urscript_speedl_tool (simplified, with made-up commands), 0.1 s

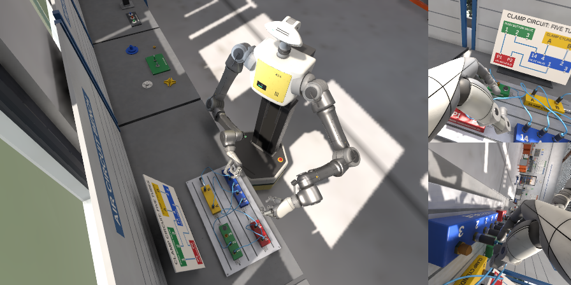R 92 1311 612, -42 52 -74, 87 0 -49, 1, tips 18 38 121, 19 63 123, 7 47 75, -11 43 69. L 246 1189 406, -58 70 41, 58 0 82, 15, tips 16 -29 122, 18 -72 123, 7 -47 80, -11 -44 71. Base. Camera 1406, 0 84 54, 100 0 0

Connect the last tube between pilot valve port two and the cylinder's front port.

right: speedl(in_tool([0.000, 0.000, 0.000, 0.00, 0.00, 0.00]), a=5)
right: rq_move(215)
right: set_thumb([0.000, 0.000, 0.000])
right: set_index([0.000, 0.000, 0.000])
right: set_middle([0.000, 0.000, 0.000])
right: set_ring([0.000, 0.000, 0.000])
left: speedl(in_tool([0.000, 0.000, 0.000, 0.00, 0.00, 0.00]), a=5)
left: rq_move(219)
left: set_thumb([0.000, 0.000, 0.000])
left: set_index([0.000, 0.000, 0.000])
left: set_middle([0.000, 0.000, 0.000])
left: set_ring([0.000, 0.000, 0.000])
set_base([0.000, 0.000, 0.00])
